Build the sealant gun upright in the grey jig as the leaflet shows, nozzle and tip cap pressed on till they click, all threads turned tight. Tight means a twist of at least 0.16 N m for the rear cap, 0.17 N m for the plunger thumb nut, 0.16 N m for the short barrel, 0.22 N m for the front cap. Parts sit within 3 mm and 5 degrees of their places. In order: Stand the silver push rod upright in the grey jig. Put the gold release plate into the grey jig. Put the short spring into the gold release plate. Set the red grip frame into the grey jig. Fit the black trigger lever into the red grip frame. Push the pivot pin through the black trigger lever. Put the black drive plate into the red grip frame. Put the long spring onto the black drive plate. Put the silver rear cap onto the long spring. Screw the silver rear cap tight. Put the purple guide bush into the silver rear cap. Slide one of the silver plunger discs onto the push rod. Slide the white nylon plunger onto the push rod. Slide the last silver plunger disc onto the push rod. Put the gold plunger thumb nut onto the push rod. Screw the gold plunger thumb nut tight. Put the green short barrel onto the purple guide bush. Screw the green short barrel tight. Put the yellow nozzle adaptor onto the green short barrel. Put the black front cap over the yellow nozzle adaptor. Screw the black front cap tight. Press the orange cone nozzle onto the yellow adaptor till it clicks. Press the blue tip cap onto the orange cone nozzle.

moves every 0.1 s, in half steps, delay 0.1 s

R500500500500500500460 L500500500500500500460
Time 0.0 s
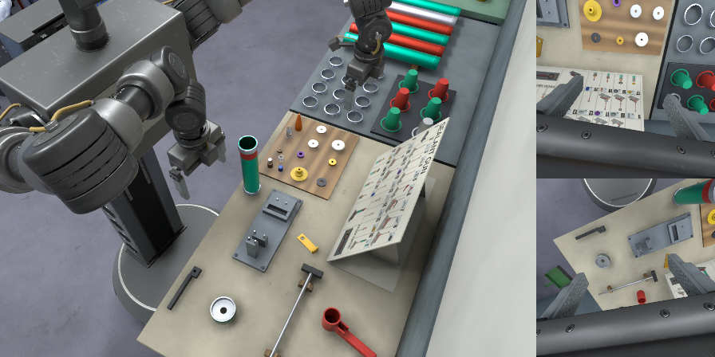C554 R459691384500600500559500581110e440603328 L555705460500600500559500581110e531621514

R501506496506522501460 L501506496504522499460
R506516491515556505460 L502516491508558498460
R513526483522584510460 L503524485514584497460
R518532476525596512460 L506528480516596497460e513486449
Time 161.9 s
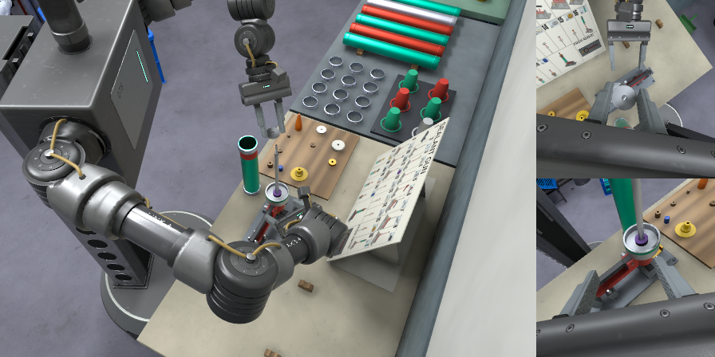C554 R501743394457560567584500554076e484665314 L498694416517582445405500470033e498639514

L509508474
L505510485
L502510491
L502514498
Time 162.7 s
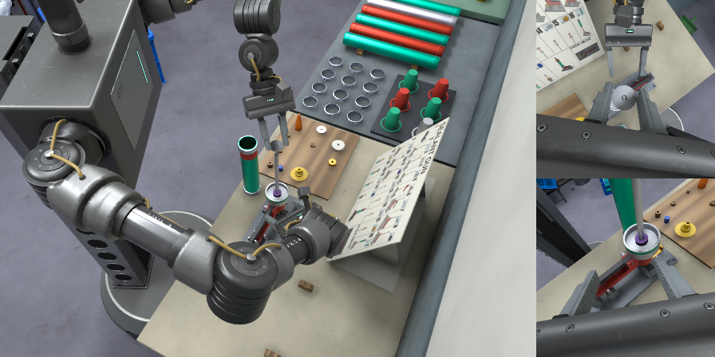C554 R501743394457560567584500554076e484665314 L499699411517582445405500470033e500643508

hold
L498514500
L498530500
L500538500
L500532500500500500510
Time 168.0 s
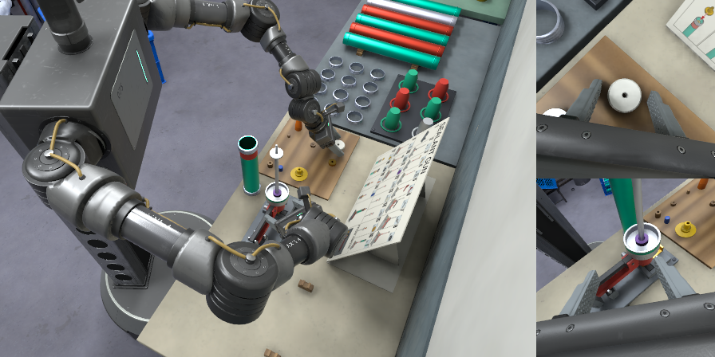C554 R501743394457560567584500554076e484664313 L552778476558582503504500400064e487691527

hold
hold
hold
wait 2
L498470498500502500500
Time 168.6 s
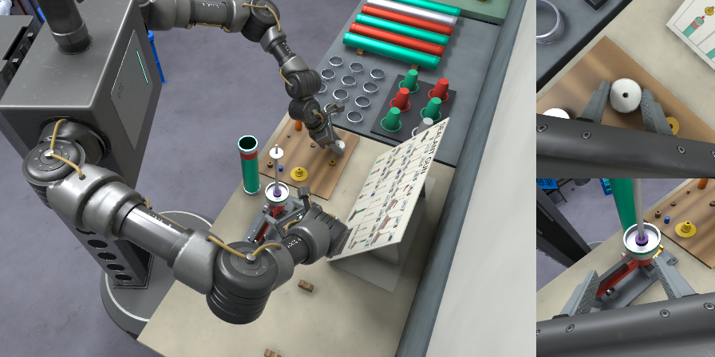C554 R501743394457560567584500554076e484664313 L552778476558582503504500400043e487691527

L493438493500508500500
L481408477500524500500
L464396460500540502500e507432535
L453388448500548502500e507426535
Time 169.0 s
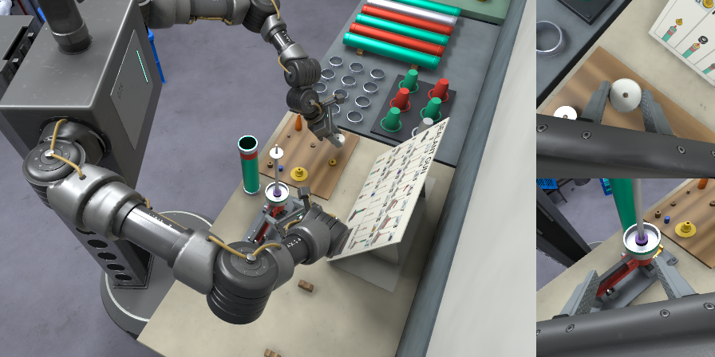C554 R501743394457560567584500554076e484664313 L548762472557582494489500401043e488682533

L446386443500550500500e505426527
L442388440500546500500
L437392437500544502500
L434394433500544502500
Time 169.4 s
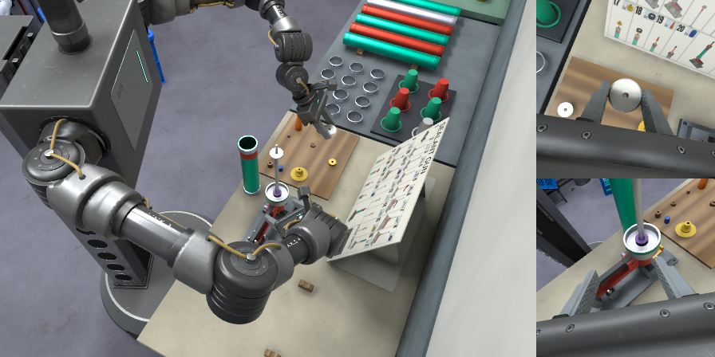C554 R501743394457560567584500554076e484664314 L538742462554581478462500408043e489671537

L434398431500542502500
L430402430500542500500
L427404428500542500500
L422406425500544502500
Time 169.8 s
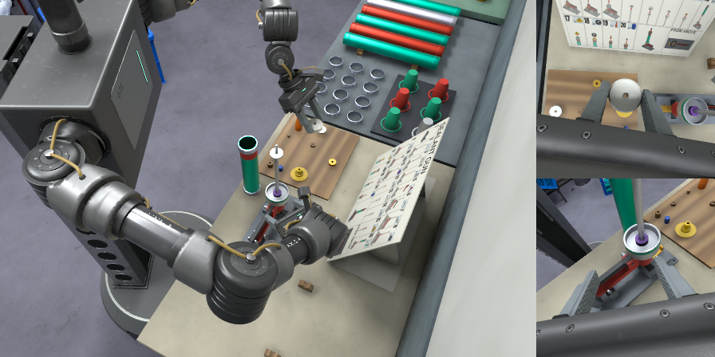C554 R501743394457560567584500554076e484664314 L525722448545582464437501422043e491658535

L420408424500544502500e514426459
L417414420500546502500e512428459
L415420421500548500500
L421434426500546500500
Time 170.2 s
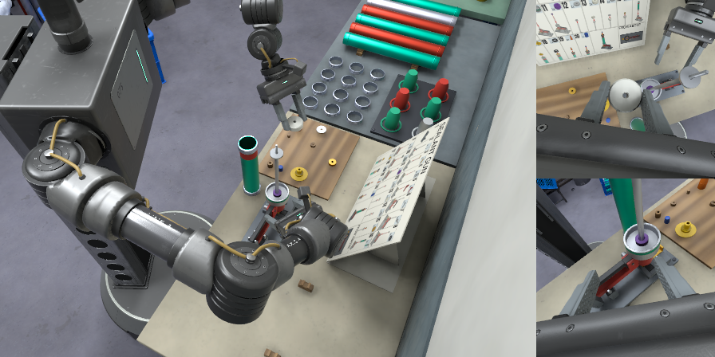C554 R501743394457560567584500554076e484664314 L507702431530582451414501449043e495641525

L431450438500540502500
L451468455498530502500
L470480471498518500500
L488494488500508500500
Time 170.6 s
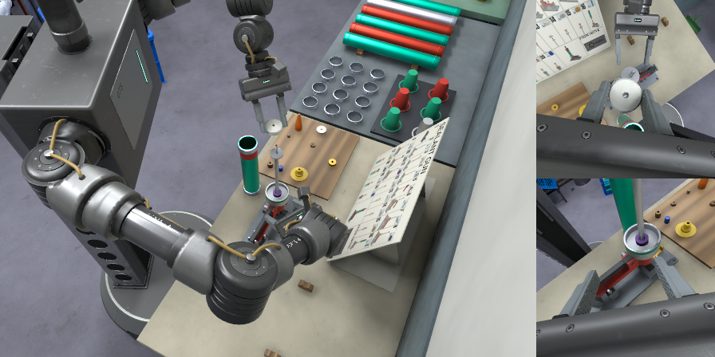C554 R501743394457560567584500554076e484664314 L497694421519582446405500468043e496636519

hold
hold
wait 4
L500500502
hold
